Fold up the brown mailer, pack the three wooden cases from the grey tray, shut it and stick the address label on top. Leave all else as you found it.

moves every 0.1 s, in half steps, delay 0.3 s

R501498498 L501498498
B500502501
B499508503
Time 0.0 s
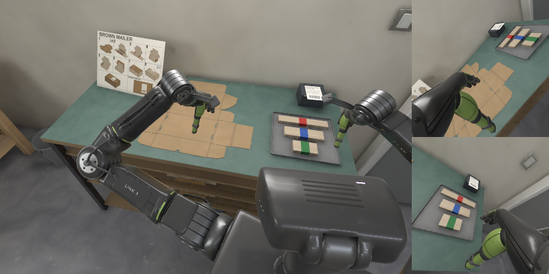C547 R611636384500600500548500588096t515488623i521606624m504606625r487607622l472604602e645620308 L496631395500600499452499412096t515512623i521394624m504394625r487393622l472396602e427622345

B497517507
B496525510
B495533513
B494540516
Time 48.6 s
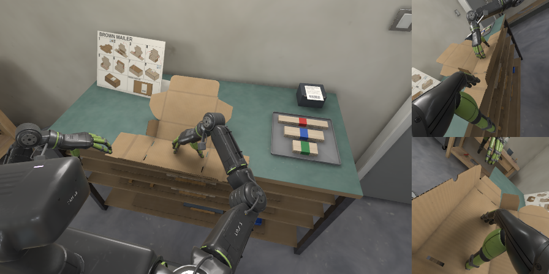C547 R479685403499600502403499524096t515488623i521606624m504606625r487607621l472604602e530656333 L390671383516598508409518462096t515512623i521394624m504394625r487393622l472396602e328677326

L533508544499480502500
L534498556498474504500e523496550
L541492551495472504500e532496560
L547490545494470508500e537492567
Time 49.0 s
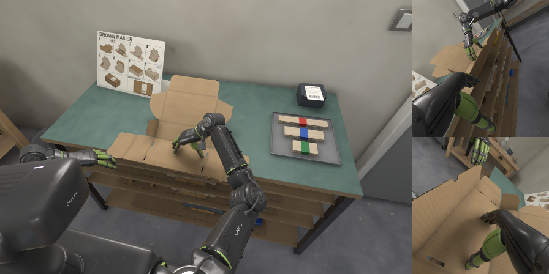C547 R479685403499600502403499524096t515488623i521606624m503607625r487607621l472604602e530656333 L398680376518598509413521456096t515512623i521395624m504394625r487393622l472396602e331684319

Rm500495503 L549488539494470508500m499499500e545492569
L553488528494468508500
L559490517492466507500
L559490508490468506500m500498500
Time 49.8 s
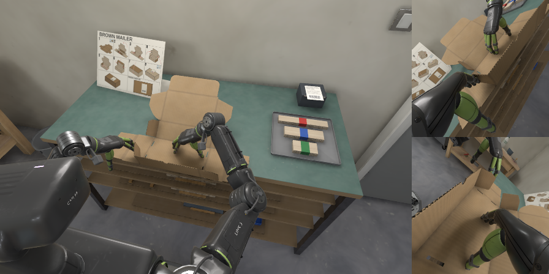C547 R479685403499600502403499524096t515488623i521606624m504606625r487607621l472604602e530656333 L416676390504600505439506421096t515512623i521396625m504394625r487393622l472396602e349681344

L555502472488474505500e542462540
L550504465487478502500e542464533
L544506460487478502500e531460532
L537510451490476502500e519446533
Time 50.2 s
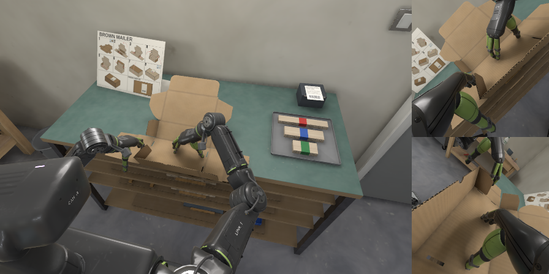C547 R479685403499600502403499524096t515488623i521606624m504607625r487607621l472604602e530656333 L431675386497600495461494408096t515512623i521393624m504394625r487393622l472396602e363672358

L523506465493480501500i501501500e502434530
Rm499494503 L501486512500496500500i501502501e467422524
L487464547505512498500e445416514
L488450541506516497500i500502501e455420508
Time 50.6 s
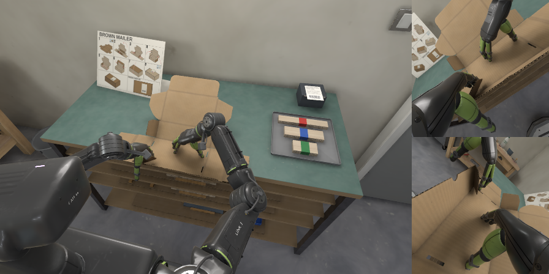C547 R479685403499600502403499524096t515488623i521606624m504607625r487607621l472604602e530656333 L439676378497599488476488404096t515512623i521392623m504394625r487393622l472396602e368664364

Rm499494504 L496444521504514497500e478442507
Rm499494504 L501442512504512497500e493460505
L502450510504510497500
L499472506
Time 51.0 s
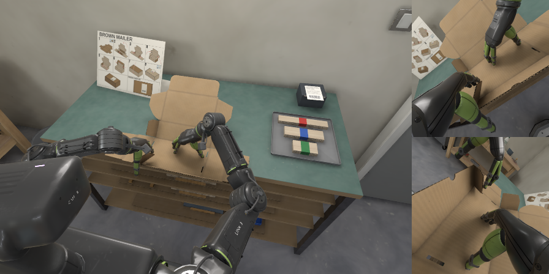C547 R479685403499600502403499524096t515488623i521606624m504607625r487607621l472604602e530656333 L438670383497600491473490404096t515512623i522394624m504394625r487393622l472396602e360647367

hold
hold
L501500503
hold
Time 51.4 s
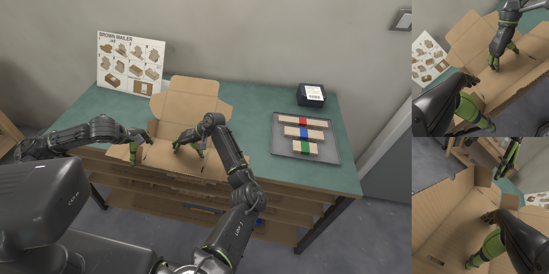C547 R479685403499600502403498524096t515488623i521606624m504607625r487607621l472604602e530656333 L438660384498600493467493406096t515512623i522394624m504394625r487393622l472396602e359641368

hold
L499502506
L501502507
L500502504
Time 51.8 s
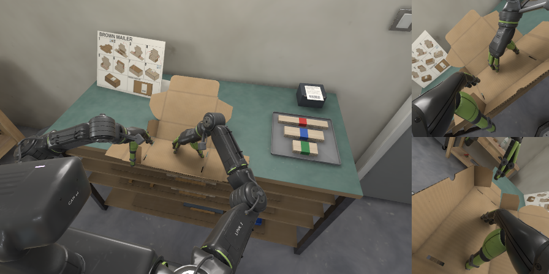C547 R479685403499600502403498524096t515488623i521606624m504607625r487607621l472604602e530656333 L438660384498600493467493406096t515512623i522394624m504394625r487393622l472396602e359641368

hold
Rm499494502
hold
hold
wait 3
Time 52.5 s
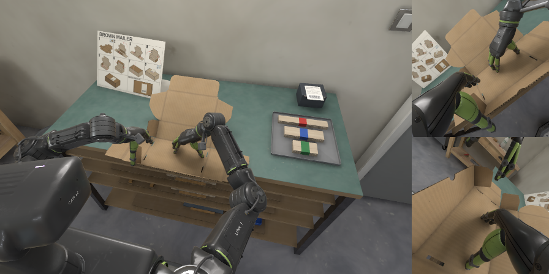C547 R479685403499600502403498524096t515488623i521606624m504607625r487607621l472604602e530656333 L438660385498600493467493406096t515512623i522394624m504394625r487393622l472396602e359641368

Rm499493503
hold
hold
Rm499493504
hold
hold
hold
hold
hold
hold
hold
hold
hold
hold
Rm499494503
hold
hold
hold
hold
hold
Rm499494502
hold
hold
hold
hold
hold
hold
hold
Rm499493504
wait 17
R504496502493502492500 L511502522503516499500
R508462506494502495500 L522502541505530498500
R527440505498502499500m500495501 L525502547506536497500
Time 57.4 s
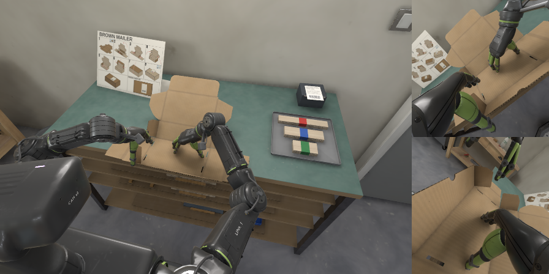C547 R479685403499600502403498524096t515488623i521606624m504606625r487607621l472604602e530656333 L438660385498600493467493406096t515512623i522394624m504394625r487393622l472396602e359641368

R549440492501502503500m501504498 L526500541506536497500
R571452481500500504500m501506497e538472484 L525498538506536497500
R581460479502500505500 L527504539506534497500
R584464481502500505500 L526534541505530496500
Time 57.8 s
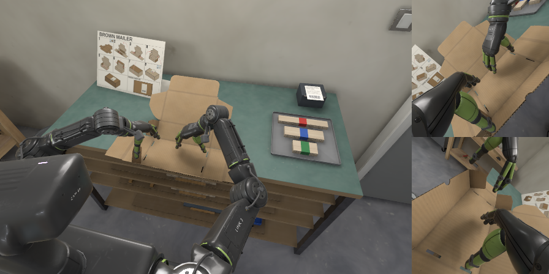C547 R485676404498600501403498525096t515488623i521606624m503601628r487607621l472604602e532651333 L443661395498600497444496417096t515512623i522394624m504394625r487393622l472396602e359642368

R584468481502500505500 L523566539504526497500
R591478486501502507500 L513588527501516498500
R602492490501504507500 L505596512500506500500
R606498492503504508500 L502582501499502502500
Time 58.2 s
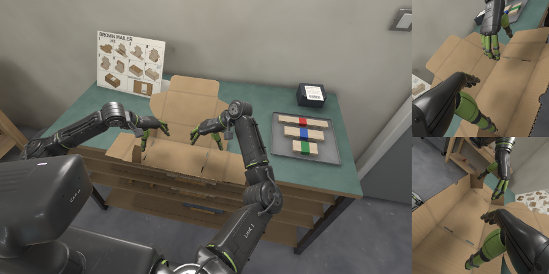C547 R503668400493600502403493525096t515488623i521606624m504606625r487607621l472604602e541647328 L449669404500600500426499433096t515512623i522394624m504394625r487393622l472395602e361647368

R607498493504502509500 L501560498497500505500
R601500496504504509500 L501532498
R592504505505508507500
R560518531511516501500 Lm501499501
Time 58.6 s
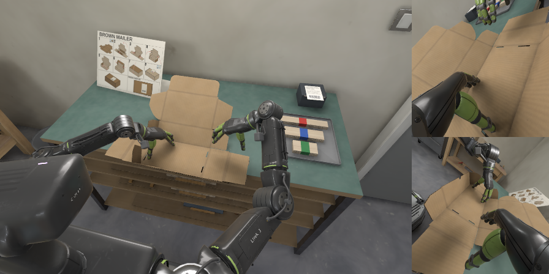C547 R523667400488599504405487527096t515488623i521606624m504606625r487607621l472604602e545646325 L449685406498600499423498436096t515512623i522395624m504394625r487393622l472396602e361654366

R529532553517524498500
R517538563519530494500
R511538562519530494500
R488540557515522497500 Lm500498502
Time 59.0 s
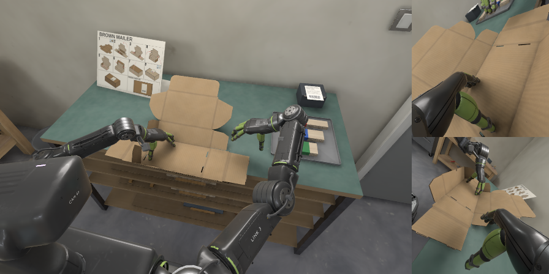C547 R540670404484598512408480534096t515488623i521606624m504606625r487607621l472604602e544640326 L450686407499600501424500435096t515512623i522395624m504394624r487393622l472396602e361656365

R466540543509510500500
R464526504495496504500
R473506466485486508500
R475498449481486510500e517506484 Lm500497502
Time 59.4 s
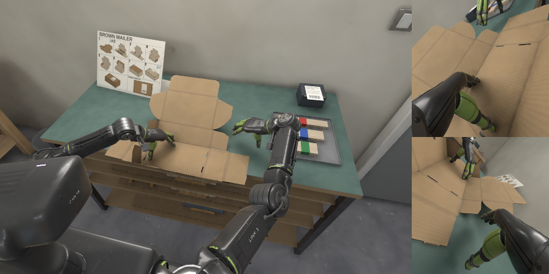C547 R539680418488596526415477548096t515488623i521606624m504606625r487607621l472604602e541647328 L450686407500600501424500435096t515512623i522395624m504395625r487393622l472396602e361656365

R470498449481490510500
R469494455488502505500 Lm501496501
R467492460494514499500
R461492462496522495500 Lm501495500
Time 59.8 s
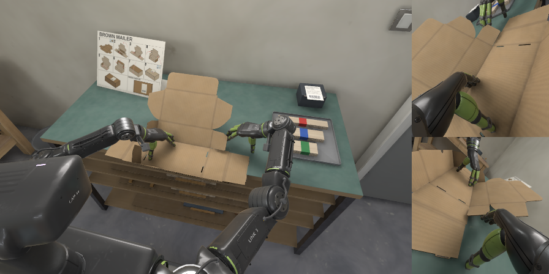C547 R533681408480597512413477544096t515488623i520605625m504606625r487607621l472604602e544649325 L450685407500600501424501435096t515512623i522395624m504395626r487393622l472396602e361656365

R453490464497526496500i501502499
R446492465497530496500
R445492467497532496500 Lm500495500
R442492472497534496500
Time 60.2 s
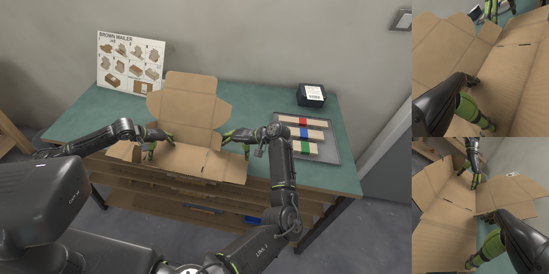C547 R525679399484598512420480557096t515488623i521605624m504606625r487607621l472604602e553657311 L450685407500600501424501435096t515512623i522395624m504395626r487393622l472396602e361656365

R442496481495534497500 Lm500495500
R441500492495534497500
R445500498496534498500 Lm501495500
R446500504496534498500
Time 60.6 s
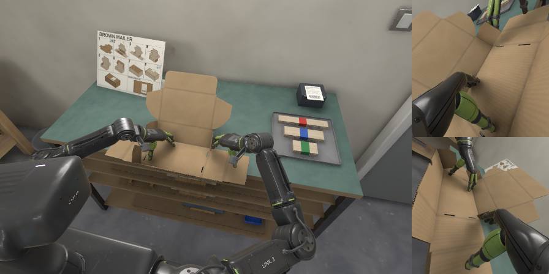C547 R515678394490599513435483574096t515488623i521606624m504606625r487607621l472604602e557658304 L450685407500600501424501435096t515512623i522395624m504394626r487393622l472396602e361656365

R449504512496536498500i501500500
R454506519496536498500i501499500 Lm501495500
R458506523494534499500i501498501e469502547
R463508528494534499500i500497501e465500550
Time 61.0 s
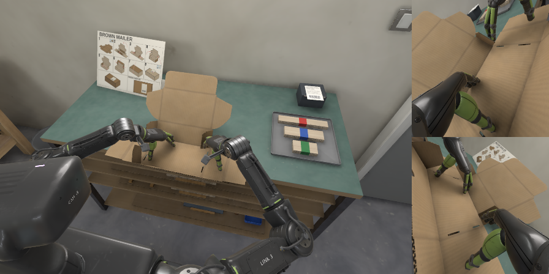C547 R502678393495599512459487590096t515488623i521606624m504606625r487607621l472604602e554659307 L450686406500600501424501435096t515512623i522395624m504394625r487393622l472396602e361656365

R468510535494534499500i500497501 Lm500495500
R485498519494526499500i500497501
R516470477492506498500
R545446444492488498500i500503499
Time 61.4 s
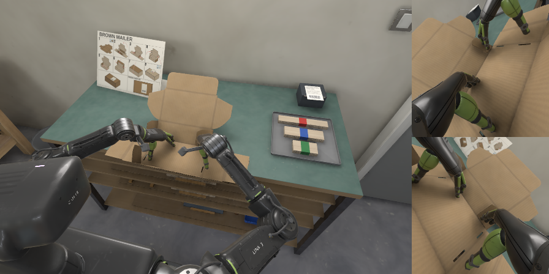C547 R494680398498600509481491598096t515488623i522602625m504606625r487607621l472604602e549660315 L450686406500600501424501435096t515512623i522395624m504394625r487393622l472396602e361656365

R561440439494478499500i499504499
R564440441494472499500i500505499
R565440444494470499500i500503499
R562456438499470502500
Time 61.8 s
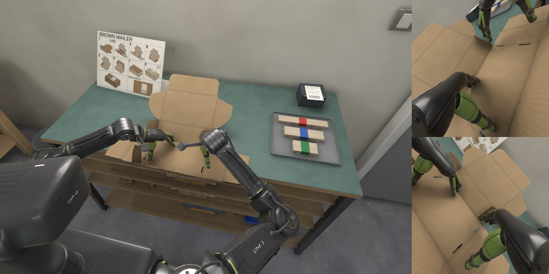C547 R501671390500600503480497598096t515488623i521603625m504606625r487607621l472604602e552655313 L450686406500600501424501435096t515512623i522395624m504394625r487393622l472396602e361656365

R558488424504472505500 Lm500494500
R560510412510472507500
R556518410511472508500
R547522410511474508500
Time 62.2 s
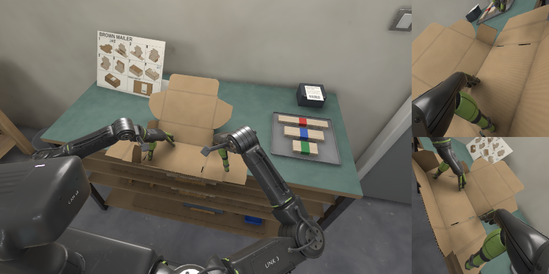C547 R513662379499600502462497593096t515488623i521603625m504606625r487607621l472605602e560650304 L450686407500600501424501435096t515512623i522395624m504394625r487393622l472396602e361656365

R530528412510476507500 Lm501494500
R509536414510480507500
R487544417508484506500
R466550431506490505500
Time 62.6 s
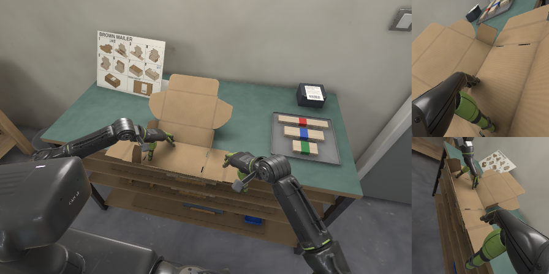C547 R525668357492599511444486581096t515488623i521602625m504606625r487607621l472604602e570642265 L450686406500600501424500435096t515512623i522395624m503394625r487393622l472396602e361656365

R446550461503502504500
R447540497501510503500
R473522535501516503500 Lm501496500
R495508558498522499500
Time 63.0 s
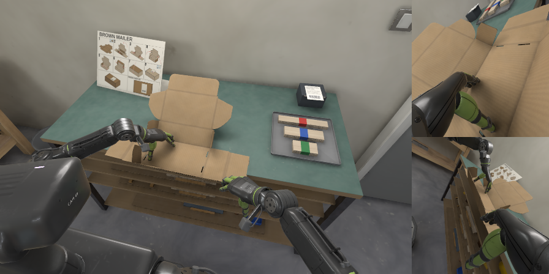C547 R520677343488598516438480576096t515488623i521602625m504606625r487607621l472604602e568623250 L449686406499600501424500435096t515512623i522395624m504393625r487393622l472396602e361656365

R500498565495526497500e506602562
R493490566493530496500
R485488564490532493500 Lm501497501
R475488557490532493500m500501500 Lm501499501
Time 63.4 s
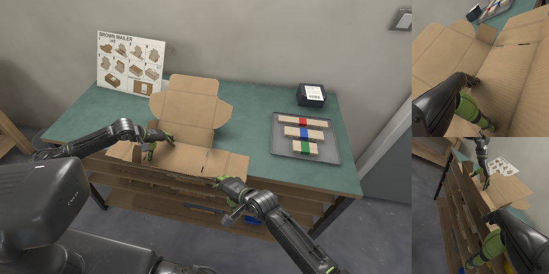C547 R514681350489598517449480584096t515488623i521602625m504606625r487607621l472604602e570633255 L450686406499600501424500435096t515512623i522395624m504393625r487393622l472396602e361656365

R464486551489532494500
R457488543488534496500m500502500 Lm501500501
R454490537487534495500
R450492530486532497500 Lm501501501
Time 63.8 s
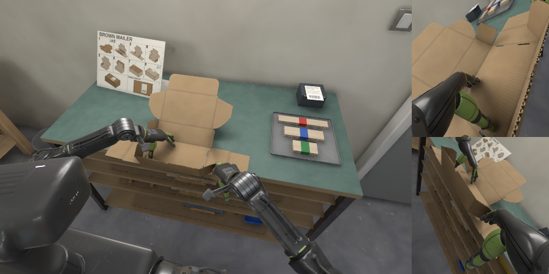C547 R510678363496599511470488595096t515488623i521602625m504606626r487607621l472604602e567654275 L450686406499600501424500435096t515512623i522395624m504391625r487393622l472396602e361656365

R445492528486530497500i500505498m500500499
R442494521485528499500i501506498m500499500
R438496511487526500500i501507498e452486583 Lm501502502
R439500500487524500500i501507497e465468567 Lt499500500
